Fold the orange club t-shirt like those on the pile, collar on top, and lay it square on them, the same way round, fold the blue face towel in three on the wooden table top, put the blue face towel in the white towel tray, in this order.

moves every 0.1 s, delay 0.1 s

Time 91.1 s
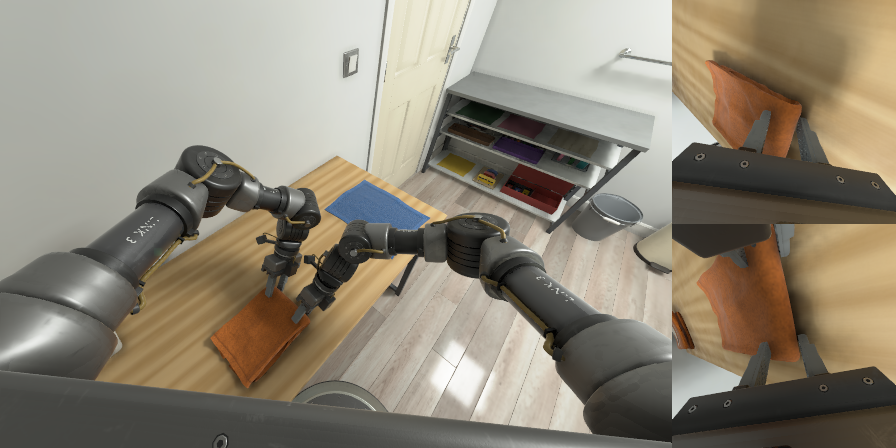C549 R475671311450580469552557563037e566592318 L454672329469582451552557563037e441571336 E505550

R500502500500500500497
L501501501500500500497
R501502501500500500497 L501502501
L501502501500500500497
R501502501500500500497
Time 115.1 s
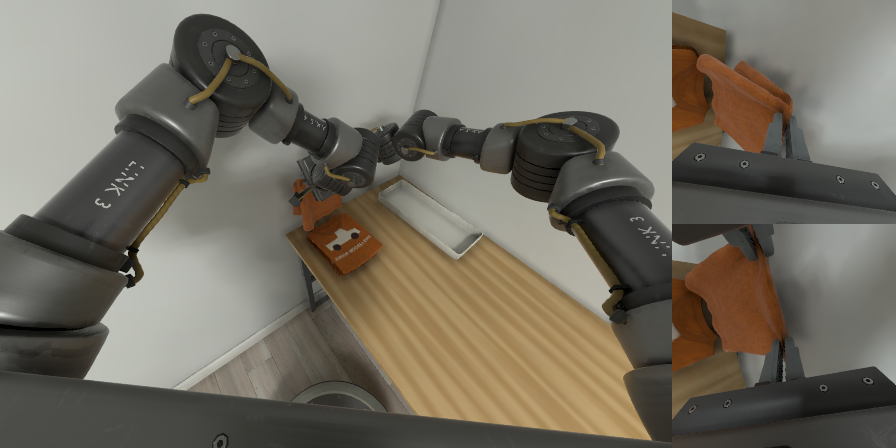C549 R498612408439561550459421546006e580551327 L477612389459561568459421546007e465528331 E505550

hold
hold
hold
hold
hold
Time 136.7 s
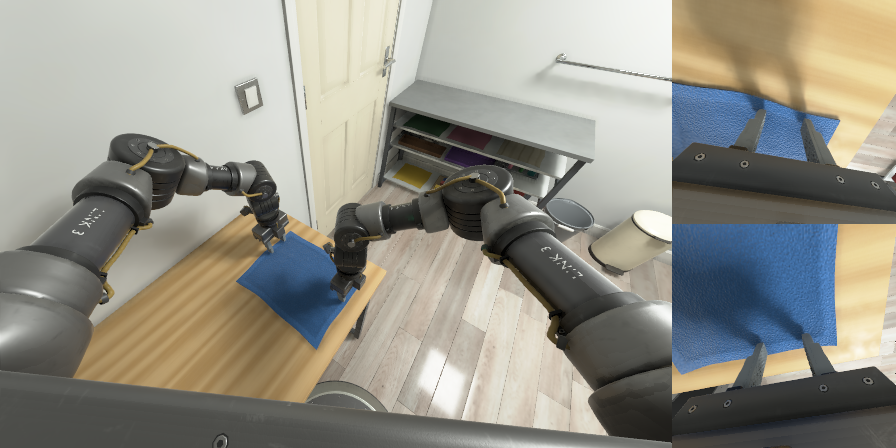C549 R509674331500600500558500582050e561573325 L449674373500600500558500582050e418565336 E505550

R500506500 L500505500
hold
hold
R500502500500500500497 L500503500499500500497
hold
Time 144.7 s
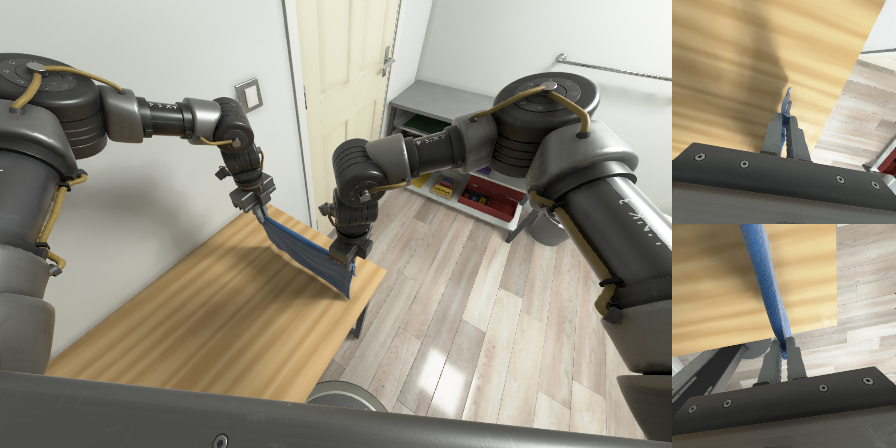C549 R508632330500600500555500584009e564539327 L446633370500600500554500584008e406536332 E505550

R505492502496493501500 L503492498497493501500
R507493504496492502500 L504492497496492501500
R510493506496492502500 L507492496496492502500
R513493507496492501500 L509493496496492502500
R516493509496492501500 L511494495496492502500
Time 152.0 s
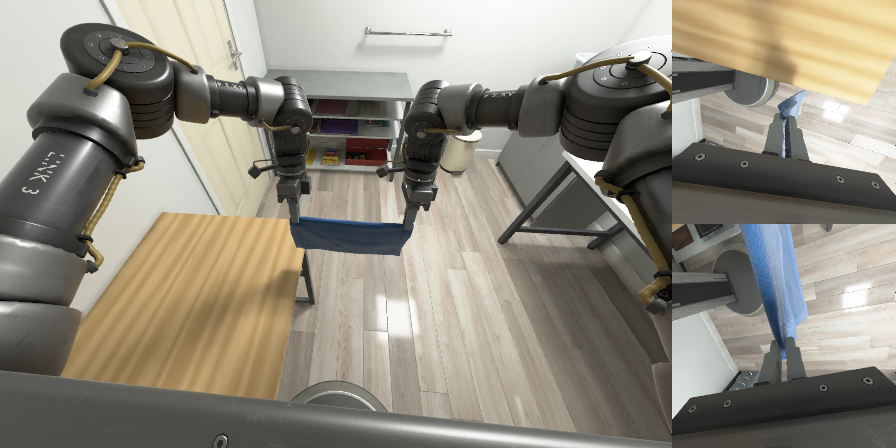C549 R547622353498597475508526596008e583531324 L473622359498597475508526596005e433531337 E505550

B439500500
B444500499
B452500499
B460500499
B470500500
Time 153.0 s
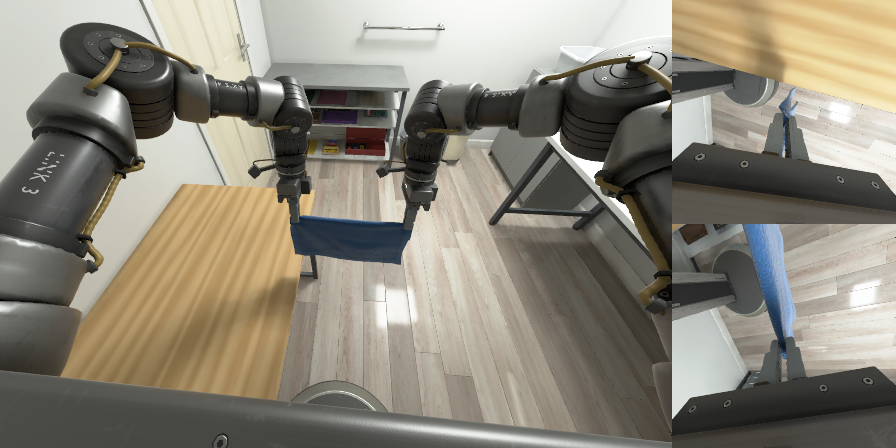C549 R547622353498597475508525596008e583531324 L473622359498597475508525596005e433530337 E505550

B500500527
R498499499 B500500534
L498499498 B500500541
B500500547
L499500500 B500500554
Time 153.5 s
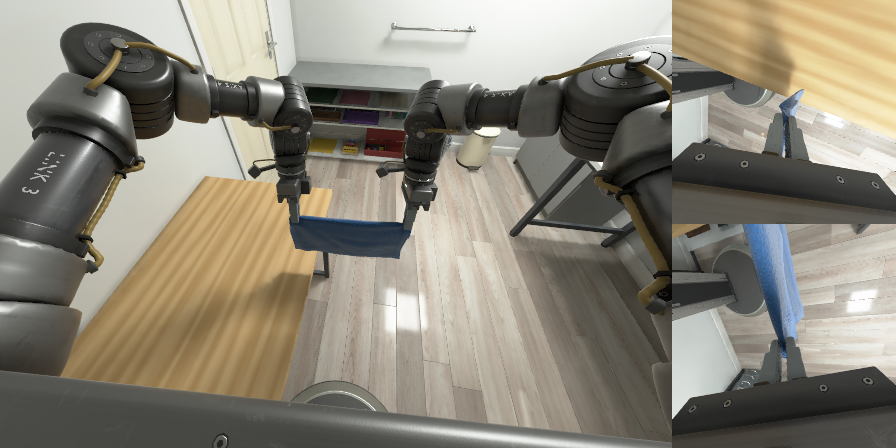C549 R547622353498597475508526596008e583531324 L473622359498597474508526596005e433530337 E505550

R499500500 B500500559
L498500500 B500500565
B500500569
R499499500 B500500574
B500500578
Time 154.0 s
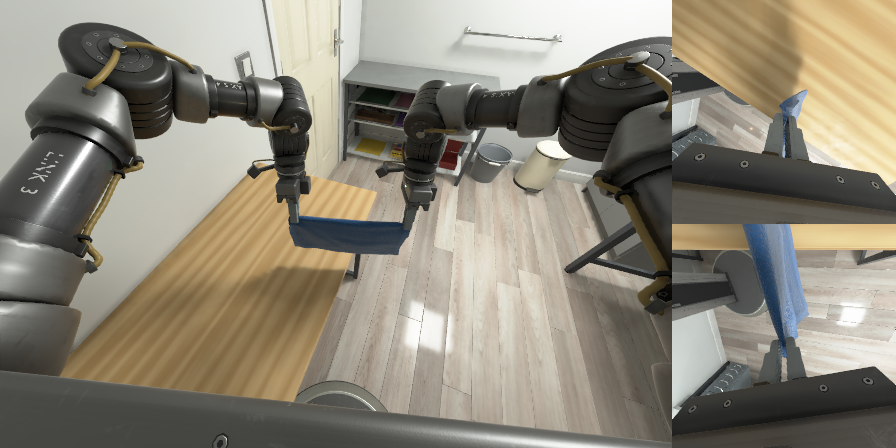C549 R546622353498597474508526596009e583531324 L473623359498597474508526596005e432530336 E505550

B500500582
L499499499 B501500584
B501500585
B500500587
B500500587
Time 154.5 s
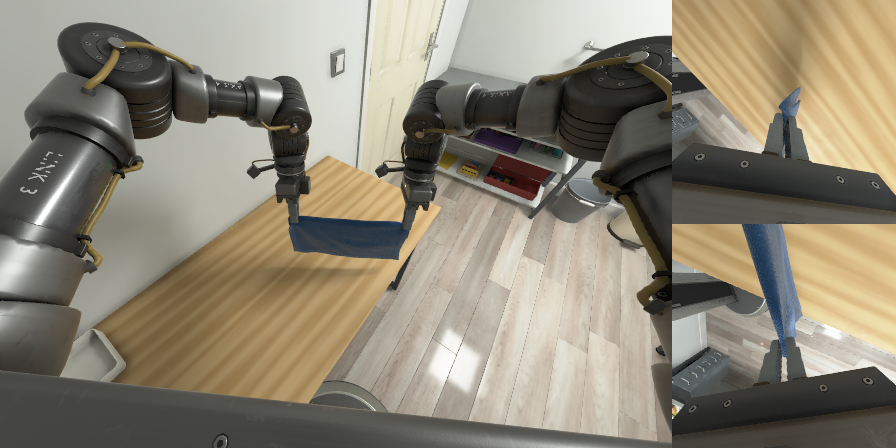C549 R546622353498597474508526596009e582531324 L473622358498597474508526596005e432530336 E505550

B500500587
B500500587
B500500585
B501500583
B501500579
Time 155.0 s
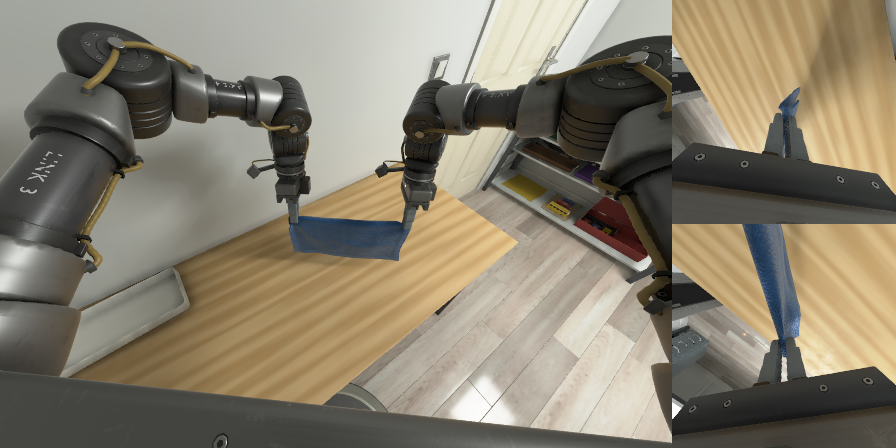C549 R546622353498597474508526596008e582531324 L473622358498597474508526596005e432530336 E505550

B500500576
B500500572
B500500566
B500500561
B500500555
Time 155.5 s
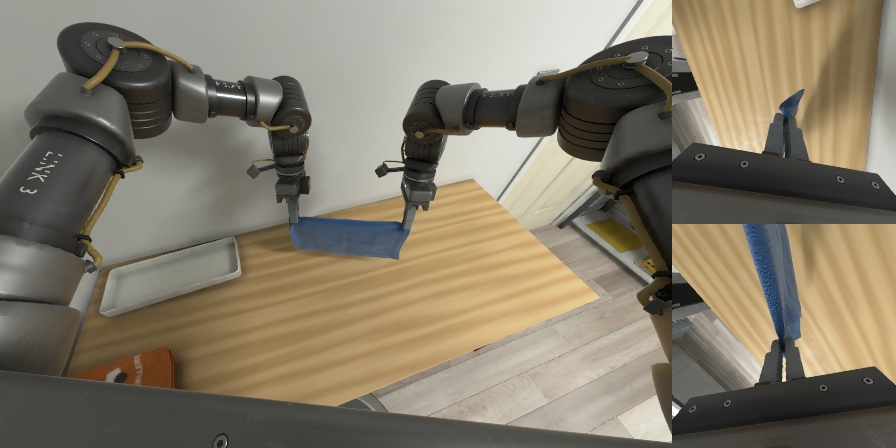C549 R546622353498597474508526596006e583531324 L473622358498597474508526596005e432530336 E505550

R502500499 L501500500 B500500548
B500500542
B500500534
B500500527
L501500500 B500500519
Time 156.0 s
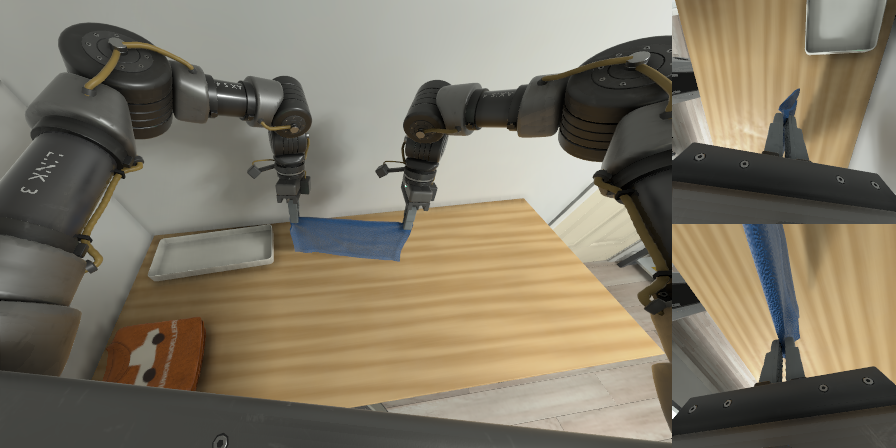C549 R546622353498597475508526596006e583531324 L473623359498597474508526596005e433530336 E505550

B500500511
R502500499 L502499500
hold
hold
hold
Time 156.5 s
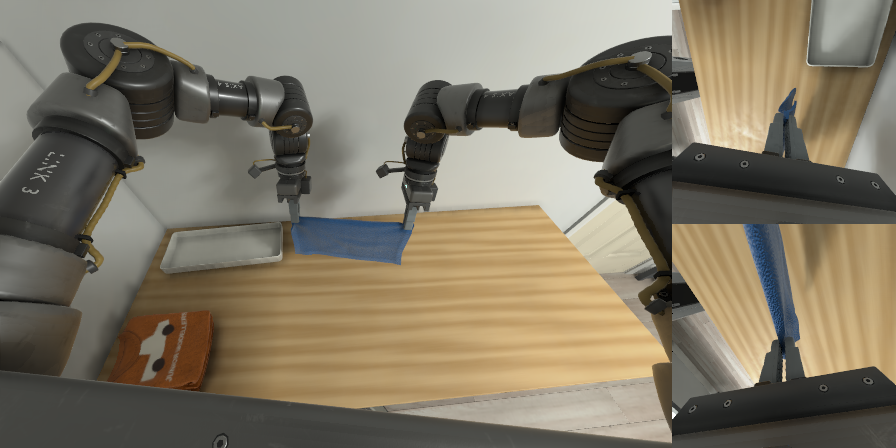C549 R547622353498597475508526596006e583531324 L473622359498597474508526596005e433530336 E505550

hold
hold
hold
hold
hold
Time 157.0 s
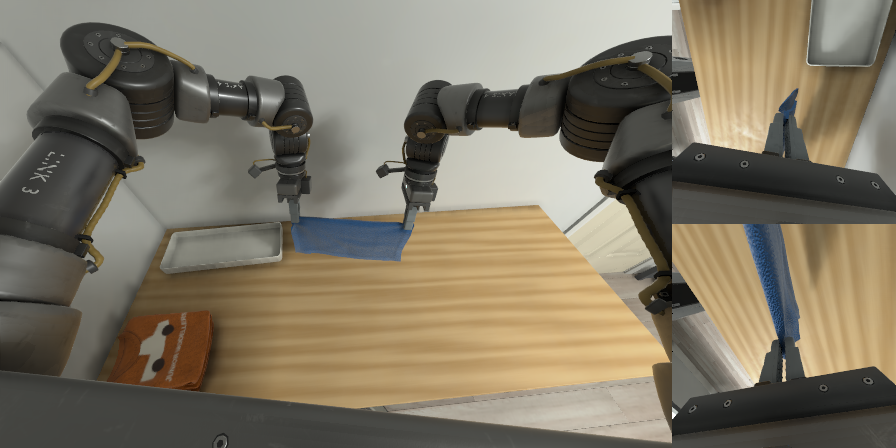C549 R547622353498597475508526596006e583531324 L473622359498597474508526596005e433530336 E505550

hold
hold
hold
hold
hold
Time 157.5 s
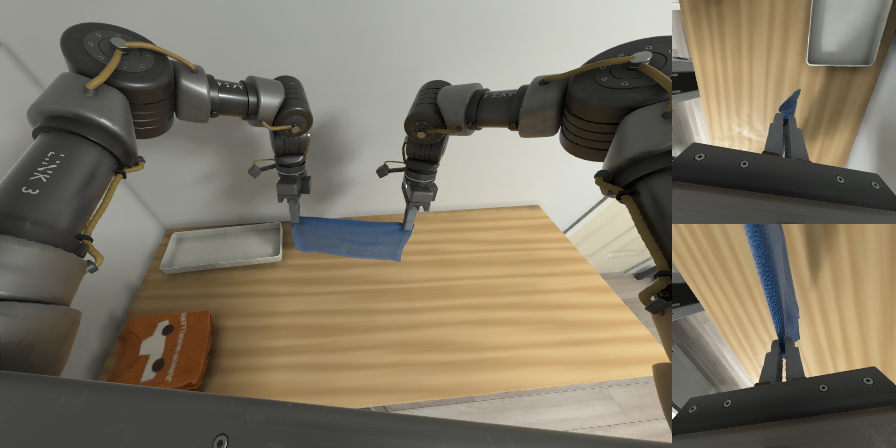C549 R547622353498597475508526596006e583531324 L473622359498597474508526596005e433530336 E505550

hold
hold
hold
hold
R501500503502500500500 L501500503503500500500
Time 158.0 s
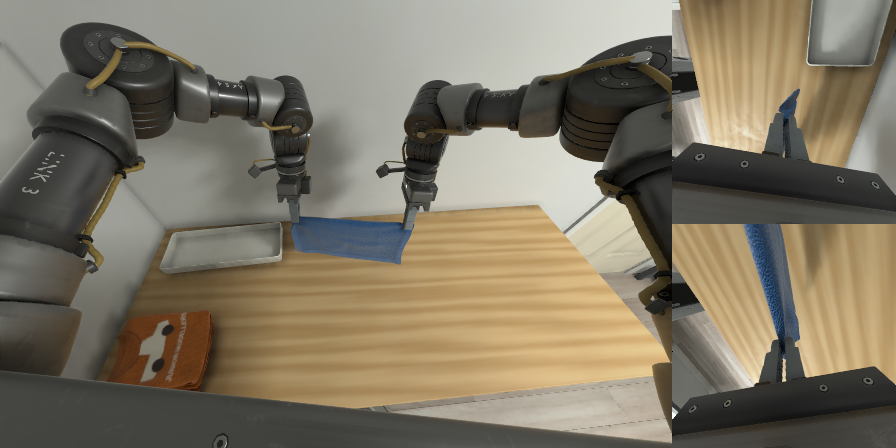C549 R547622353498597475508526596006e583531324 L473622359498597474508526596005e433530336 E505550

R501501507505500499500 L501501507506500500500
R502502511509500499500 L502502511509500499500
R502503513511500499500 L502503514511500499500
R502504514513500499500 L501504514513500499500
R502505513514500499500 L501505513514500499500
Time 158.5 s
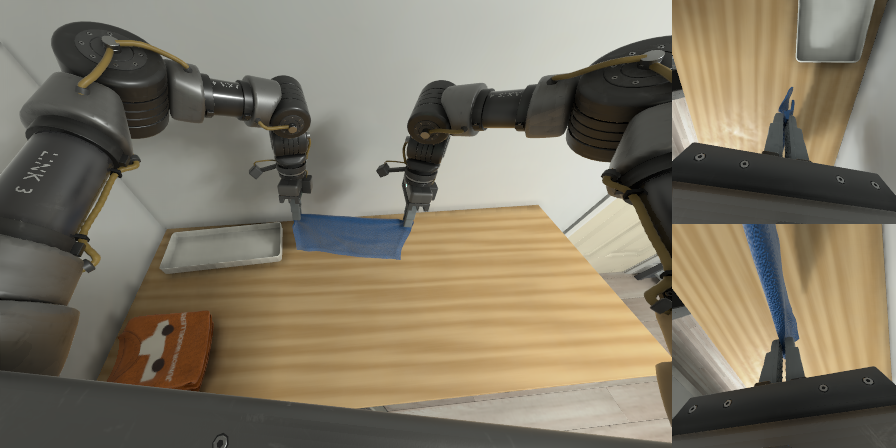C549 R547623357499599484508516598006e586530323 L474623362499599485508515598005e431530336 E505550

R502506511515500499500 L501507511515500499500
R502507508515500498500 L501508509515500499500
R502508507515500498490 L501508507515500499500
R501508506515500499500 L501508506515500499500
R501509505515500499500 L500509505515500499500
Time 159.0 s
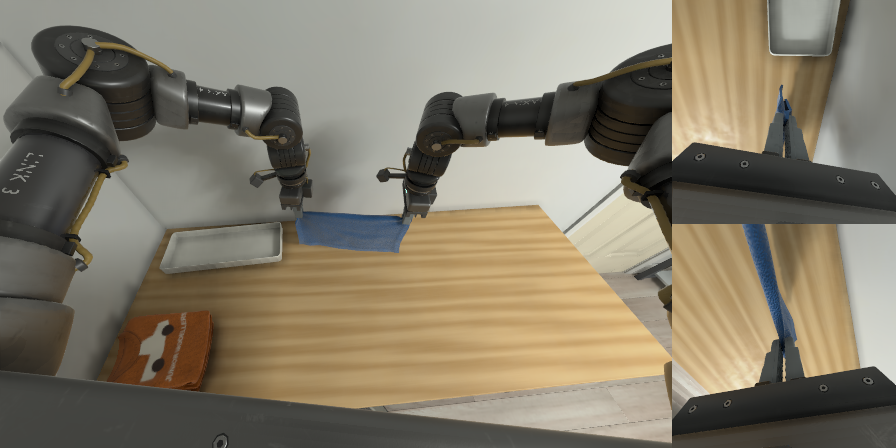C549 R548627362501600509508491599006e592531322 L475627368501600509508491599005e425531336 E505550

R501509504514500499500 L500509504514500499500
R501511501512500498500 L500510501512500499500
R500512497509500499500e502505500 L499512497509500499500e497506501
R500515492507500499500 L499515492508500499500e498508501
R500516488507500499500 L499516488507500499500e500511502
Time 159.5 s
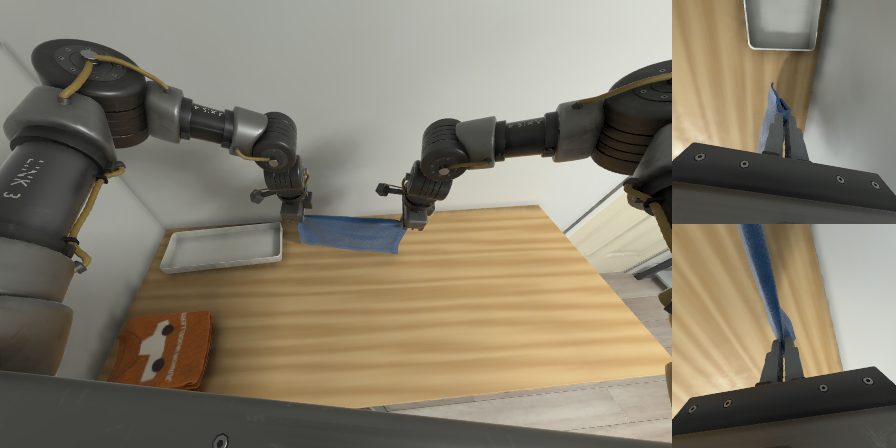C549 R548632363503595530508470595005e595534322 L475632369502595530508470595005e422534336 E505550

R499517486507500499500 L499517486507500500500e500512502
R499515486507500500500 L498516486507500500500e501513502
R499515486505500500500 L498516486505500500500e503513502
R500514486503500499500 L498514486503500500500e501510501
R499514485502500499500 L498513485502500500500e502509501
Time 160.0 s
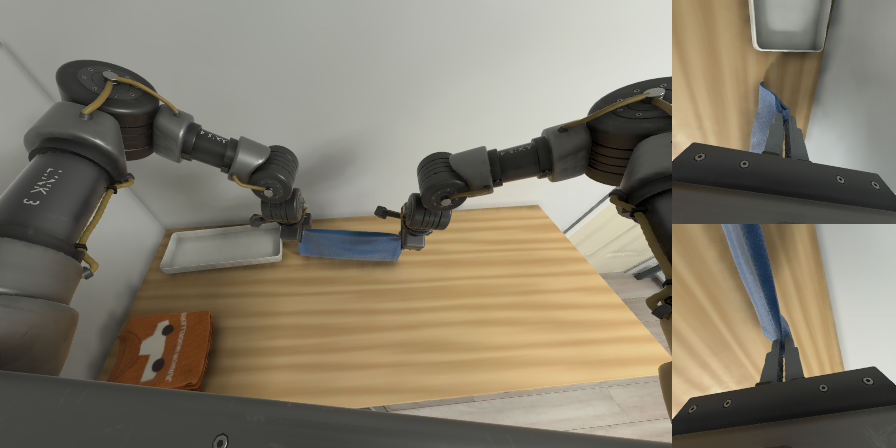C549 R548640357503591540508459591005e595540322 L474640363503591541508459591005e422540337 E505550

R499513485502500499500 L498512485502500500500e503509501
R499512485503500500500 L499512485502500500500e504510501
R499512484 L499513484502500500500e507511502
R499512483502500500500 L499512484503500500500
R499512484502500499500 L498512484
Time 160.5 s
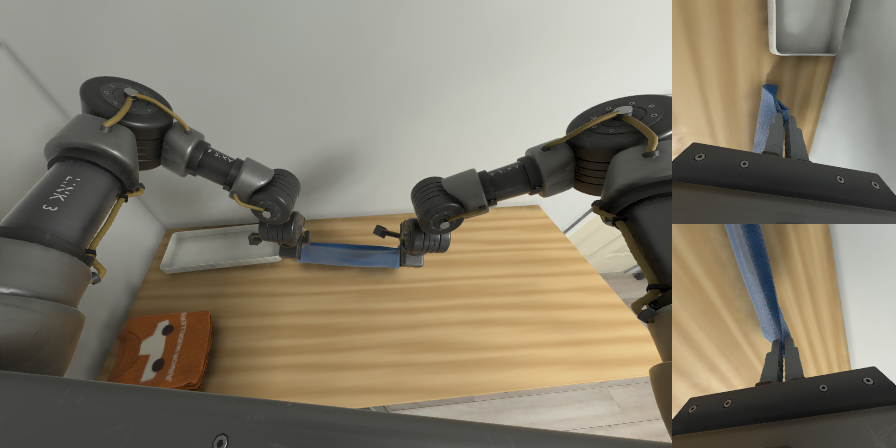C549 R547646349503590544507456590005e594545323 L474646355504590544508456589005e424545338 E505550

R499513484502500499500 L498513484502500500500
R499513485502500500500 L498513484502500500500e504519501
R499513485502500500500e496519501 L498513485502500500500e500523500
R499513484e498525500 L499513485e500523498
R499513485502500499500e496524500 L499513486502499500500e507520500
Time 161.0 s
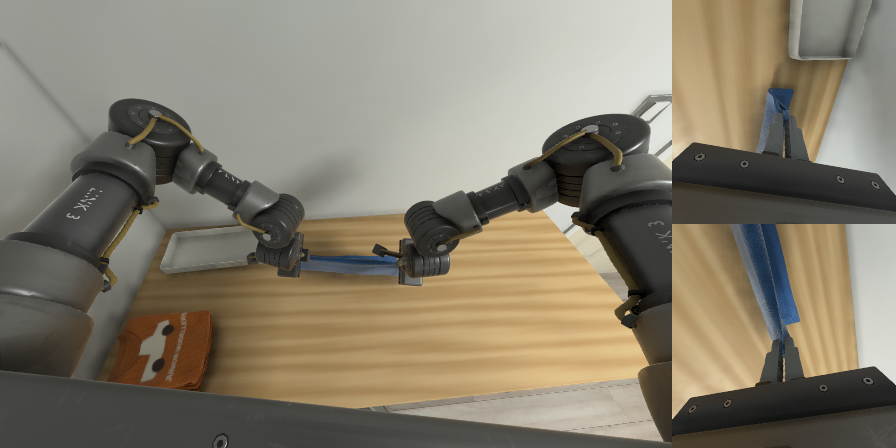C549 R547653341503588547507453588005e591552324 L473653347504588547508453588005e427553338 E505550

R499514486e493519500 L499514485e510517501
R499514486e490516501 L498514485e510514499
R499514485501500500500e490515501 L498514485501500500500e510514499
R499514485 L498514485
R499514485502500500500 L498514485502500500500
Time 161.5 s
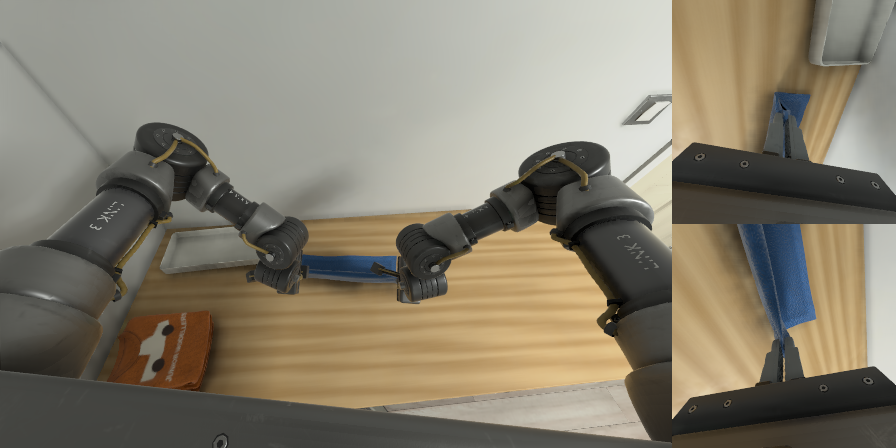C549 R546660334504588548507452587005e588562324 L472660340504587549507451587005e430562338 E505550

R499513486 L498513486
R499514485502500500500 L499514486502500500500
R499514486 L499514486
R500514486502500499500e478513501 L499514486502500500500e521513497
R500513487502501499500e475511501 L498512487502500500500e522511497
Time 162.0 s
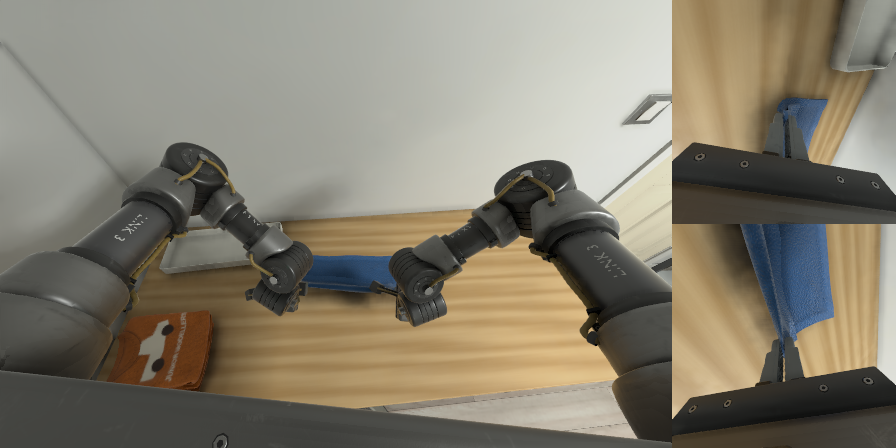C549 R545666327503586550507450586005e583570324 L472666333504586551507449586005e436570337 E505550

R499511489 L498511489
R500508491501500499500 L499508491501500500500
R500505494501500500500 L499506494
R500503497501500500500 L500503497
hold
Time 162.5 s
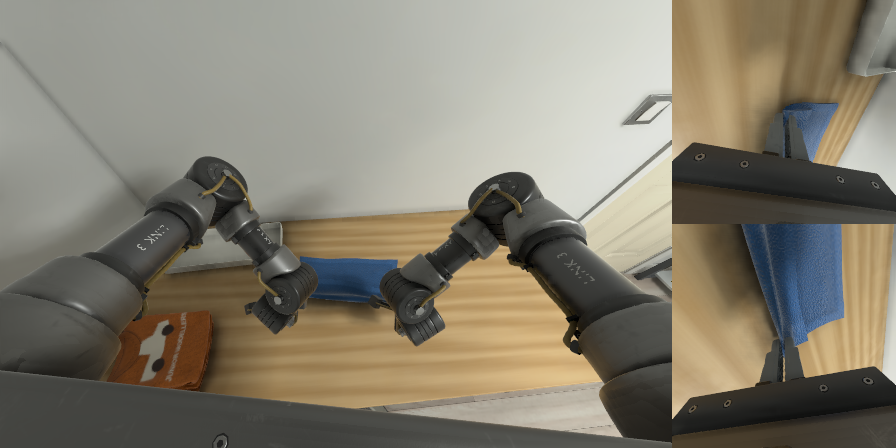C549 R545671321504585552507448585005e575575324 L472671327505585552507447585005e443576335 E505550

hold
hold
R500499499500500500535 L499499500501500500535
L499498499
R501498499
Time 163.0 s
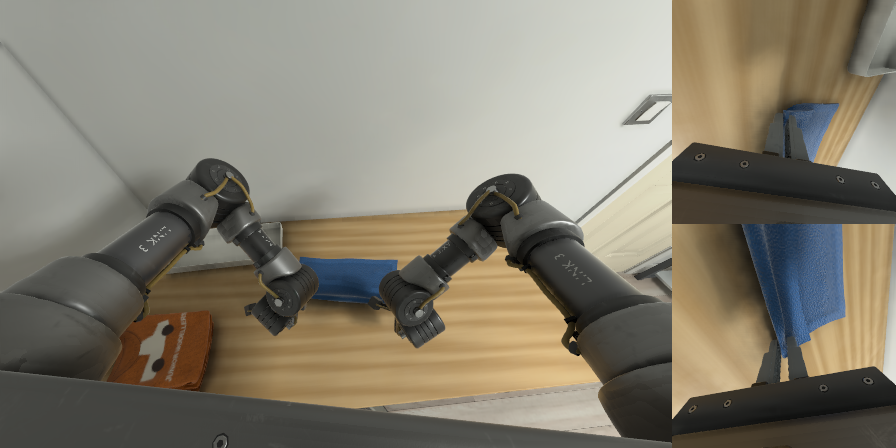C549 R545672321504585552507448585018e574576324 L471672327505585553507447584005e443576335 E505550

R500497498 L500498498499500500500
R499493493498500500500e486490504 L500494493498500501500e512489502
R498489488496500500500e480481506 L499488488496500501500e520481503
R499486489495500500500e488478506 L499485488495500501500e515478504
R500486492494500501500 L499486492494499501500e497480506
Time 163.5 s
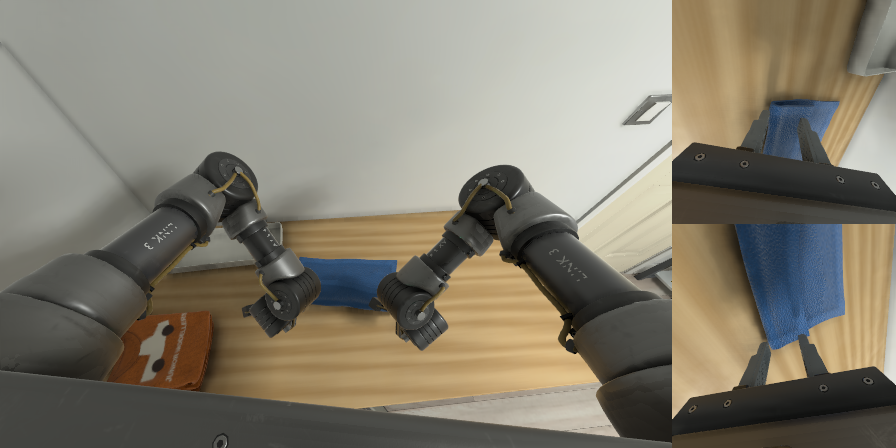C549 R545669318504587550507450587040e570572325 L471669324504587550508450586040e448573335 E505550

R500486497493501501500 L499487497493499501500e484480507
R500486501492500500500 L500487501492500500500
R500487505492500500500e530484499 L500486505492500500500e467482505
R500486508492500501500 L501486509492500501500e467484503
R501486512492500501500 L501486512492500501500e468482502
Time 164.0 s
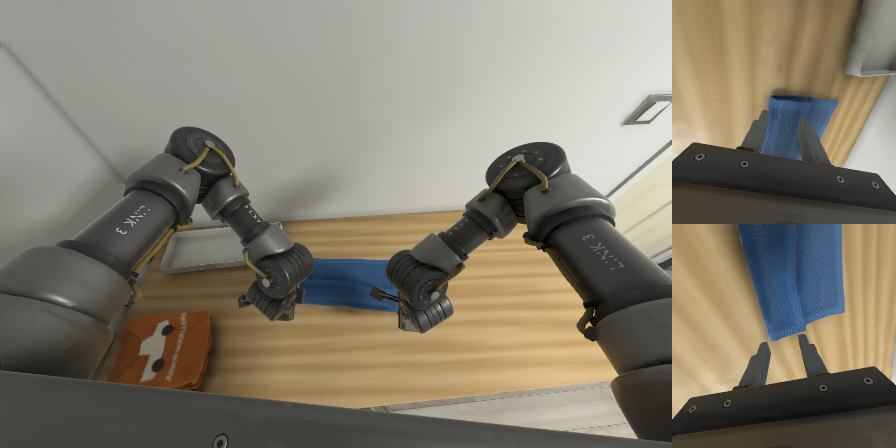C549 R545662318504592539507461592040e578563326 L471662324503592539507461592040e440563338 E505550

R501487515493500501500 L502487515493500500500
R501492512495500501500 L501491511495501500500
hold
R500499500
hold
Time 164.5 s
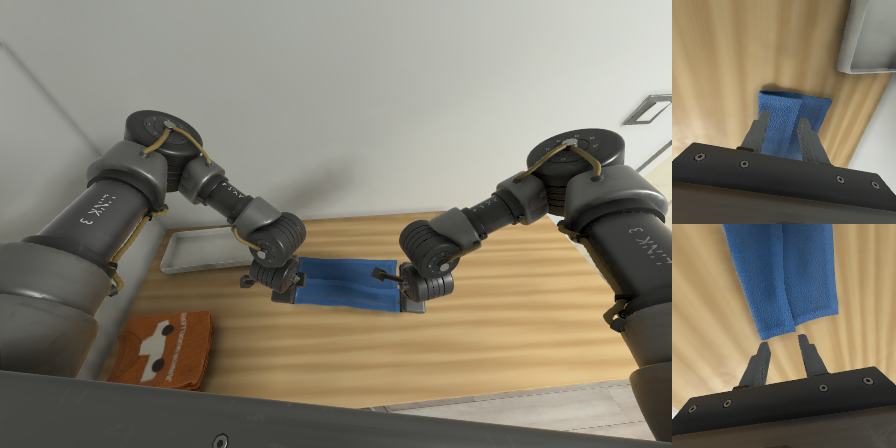C549 R545658323503595530508470595040e589556325 L471657328503595530508469595040e429556338 E505550

hold
R501501505499500500500 L501501504499499500500
R501503510497500500500 L501503509497500500500
R502504516495500501500 L501504515495500500500
R502505520494500501500 L502505518493500500500
